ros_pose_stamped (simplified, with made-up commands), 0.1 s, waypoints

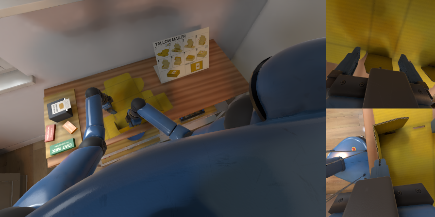R 405 44 69, -1 38 -93, 100 4 0, 2. L 598 124 44, 9 -14 -99, -99 -5 -9, 94. Base. Camera 84 -26 892, 37 -18 -91, -43 -90 0
right_pose: {position: {x: 0.4052, y: 0.0440, z: 0.0695}, orientation: {x: -0.681, y: -0.707, z: -0.134, w: 0.138}}
right_gripper: {position: 0.0024}
left_pose: {position: {x: 0.5977, y: 0.1238, z: 0.0438}, orientation: {x: 0.718, y: -0.691, z: 0.082, w: 0.016}}
left_gripper: {position: 0.0940}
base: {forward: 0.0000, left: 0.0000, turn_left: 0.000}

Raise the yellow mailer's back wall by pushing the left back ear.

right_pose: {position: {x: 0.4045, y: 0.0442, z: 0.0683}, orientation: {x: -0.682, y: -0.706, z: -0.132, w: 0.137}}
right_gripper: {position: 0.0000}
left_pose: {position: {x: 0.5954, y: 0.1311, z: 0.0406}, orientation: {x: 0.718, y: -0.691, z: 0.086, w: 0.022}}
base: {forward: 0.0000, left: -0.0002, turn_left: 0.000}
